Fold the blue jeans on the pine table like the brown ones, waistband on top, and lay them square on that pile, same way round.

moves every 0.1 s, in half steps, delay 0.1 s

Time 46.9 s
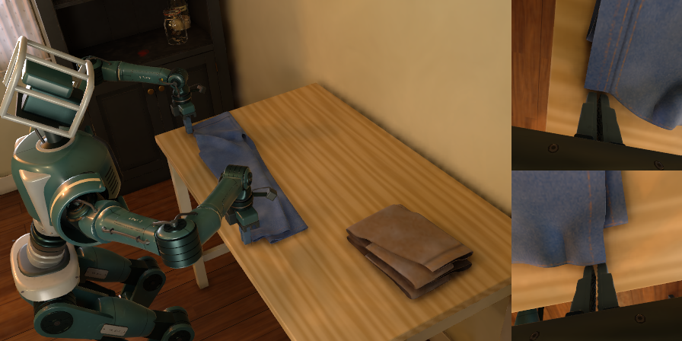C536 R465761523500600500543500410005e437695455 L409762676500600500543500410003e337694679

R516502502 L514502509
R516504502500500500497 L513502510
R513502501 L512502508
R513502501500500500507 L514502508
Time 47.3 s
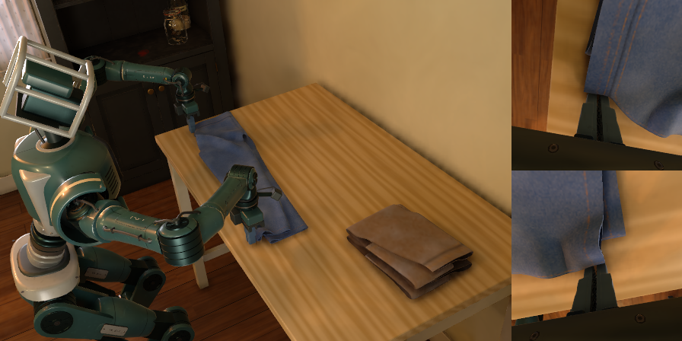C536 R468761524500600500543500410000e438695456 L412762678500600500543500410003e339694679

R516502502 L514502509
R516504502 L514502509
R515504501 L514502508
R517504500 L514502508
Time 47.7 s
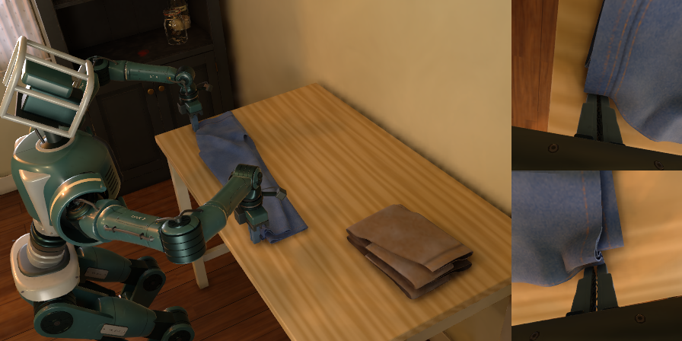C536 R471761524500600500543500410004e439695458 L415763680500600500543500410003e343694678

R516502502 L512504508
R516502502 L512504508
R511504502 L512502508
R509502501 L509502507
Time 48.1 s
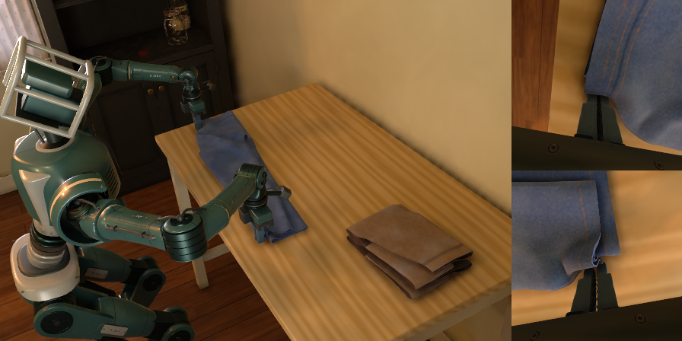C536 R474761524500600500543500410004e440695459 L418763681499600500543500410003e345694678

L506502504
hold
hold
R502500499 L503500501
R502498499 L503496503
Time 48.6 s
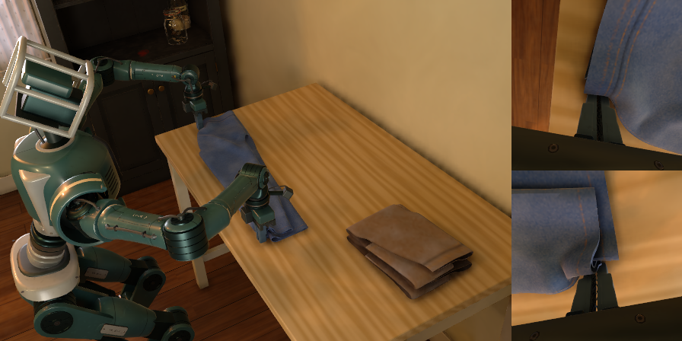C536 R475761524500600500543500410004e440695459 L418763682500600500543500410003e346694678

R504492499 L503492503
R502488499 L501488502
R501488497 L500488500
R503488497 L500488500
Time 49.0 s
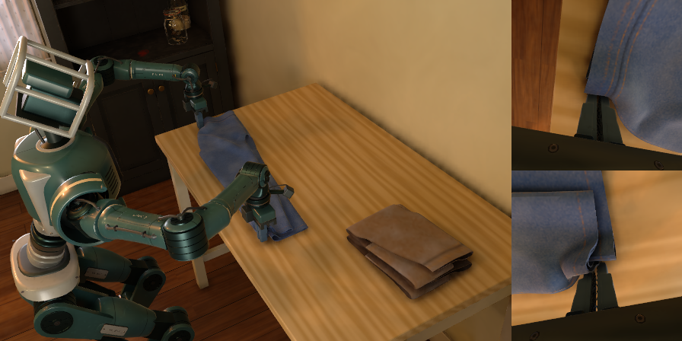C536 R476760524500600500543500410004e440694459 L419761682500600500543500410003e346694678

R504488499 L501488502
R502488499 L501488502
R502488499 L501490502
R503490497 L501490502
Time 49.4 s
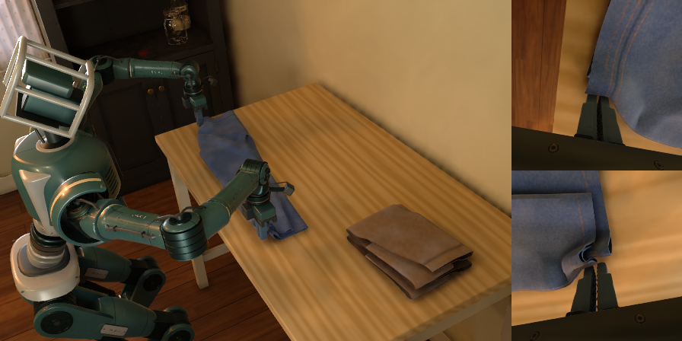C536 R476757524500600500543500410004e440694459 L419759683500600500543500410003e345693677

R503490497 L501488502
R503490497 L500488500
R504492499 L500492500
R502494499 L501494502
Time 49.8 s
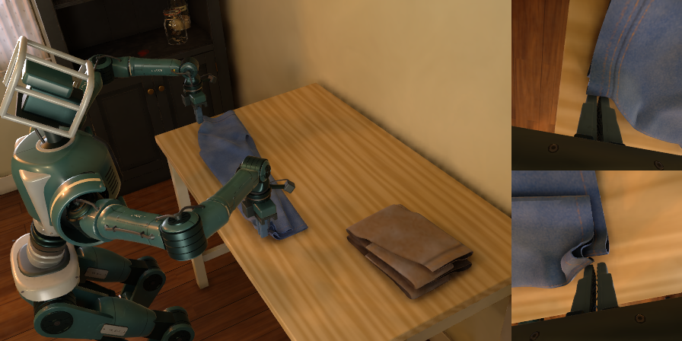C536 R477755523500600500543500410004e439693458 L419756683500600500543500410003e345692677

R500496500
hold
hold
hold
R500498494 L496496500
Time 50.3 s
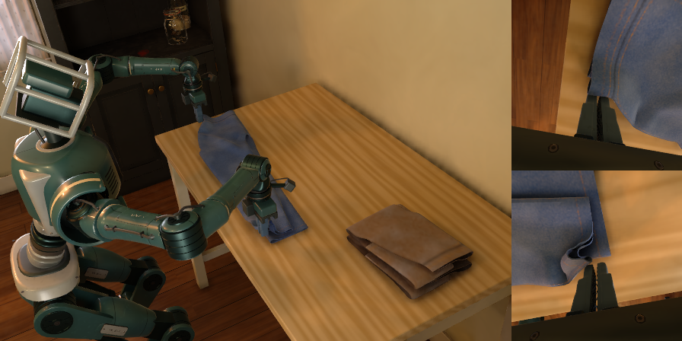C536 R477754523500600500543500410004e439693458 L419755683500600500543500410003e345692677

R499494487 L491490499
R498490484499502498500 L489482498
R500488483 L489480498
R501482485501500497500 L492476501501500497500
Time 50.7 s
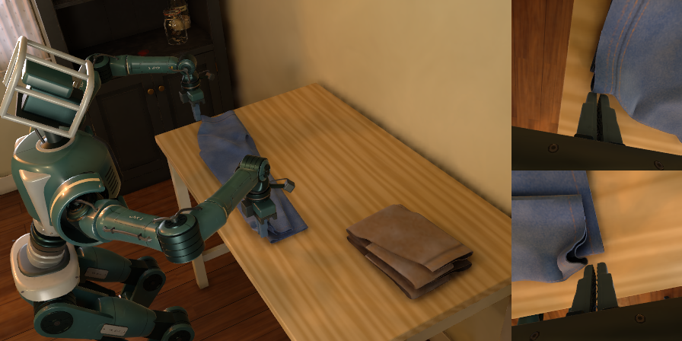C536 R477752520501600500542500409004e438693456 L417752683500600500543500410003e343691678

R499476487502500495500 L494472500500500496500
R500470496503500492500 L497468499502500495500
R503468503503500492500 L503466501504500494500
R504470509503500492500 L509470501504500494500
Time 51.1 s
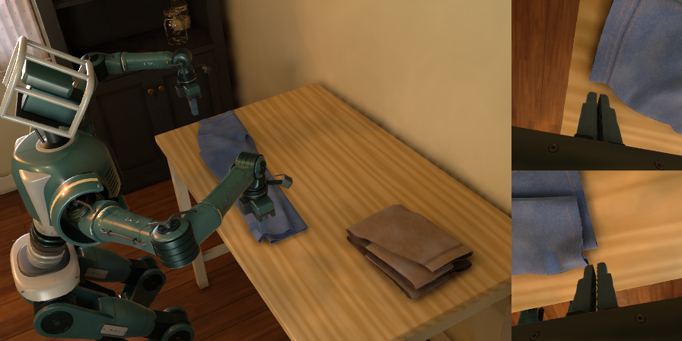C536 R477746519505600502542500409004e435692453 L416746683504600502543500410003e340689678

R503474514503500492500 L513472499502500493500
R505478519504500494500 L516474498502500493500
R509482522504500494500 L521478498503500492500
R511488524502500495500 L525484497504500494500
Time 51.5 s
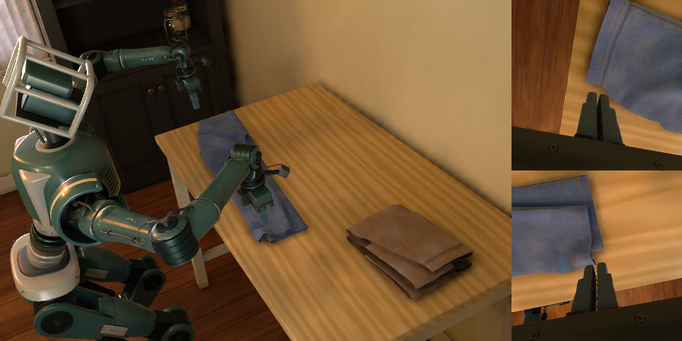C536 R478741522511599505542500409004e436691454 L420740683509599504543500410003e340688677

R510492526502500495500 L525486497504500494500
R510496526502500495500e509488518 L527490498503500492500
R509498524502500495500e505486513 L525492497503500492500
R508498521503500497500e504490511 L520496496
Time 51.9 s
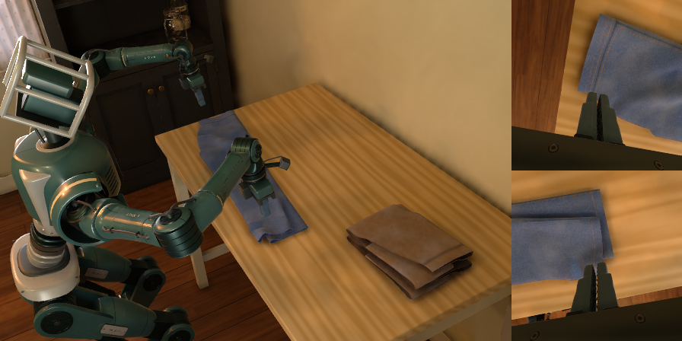C536 R480740528514599506542500409004e438688458 L425738682514599507543500410003e343687676

R506498515503500497500e506500510 L516496496501500497500
R504500509e505502507 L510498498
R501500504
hold
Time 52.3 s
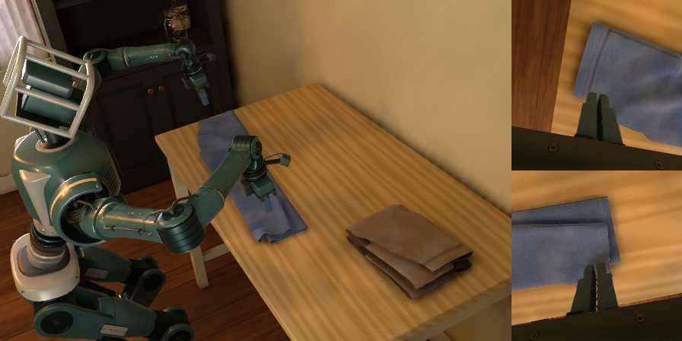C536 R481740530516598508542500409004e439688459 L428737682515599507543500410003e345686676

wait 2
R500510500499498503500
R500522500496498506500
R500532500495500508500
R499538498495500508500
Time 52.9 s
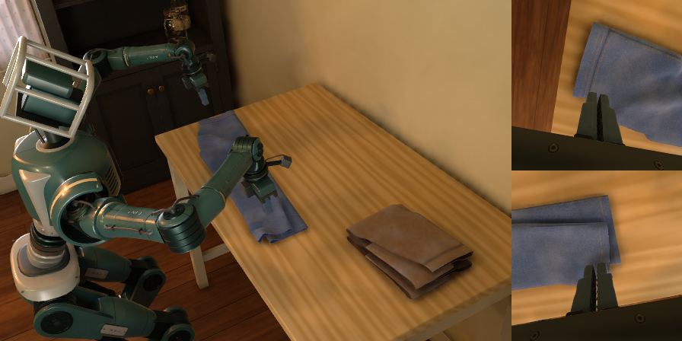C536 R481743530513599506543500410004e440689461 L428737682515599507543500410003e345686676

R499540498495500510500
R500540500495500510500
R500540500495500510500
R499538498495500508500
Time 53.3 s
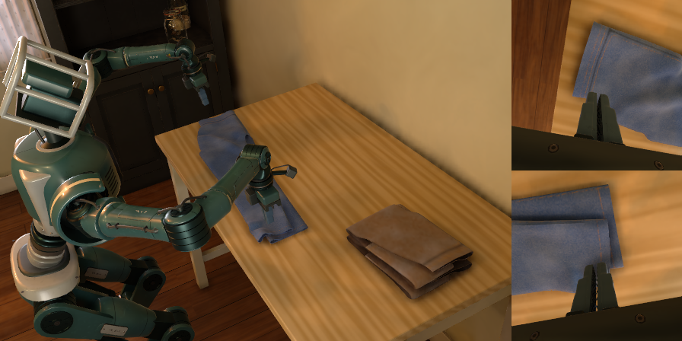C536 R481751530505600502543500410004e442692464 L428737682515599507543500410003e345686676

R500532500497500508500
R500524500498500505500
R500514500499500503500
hold
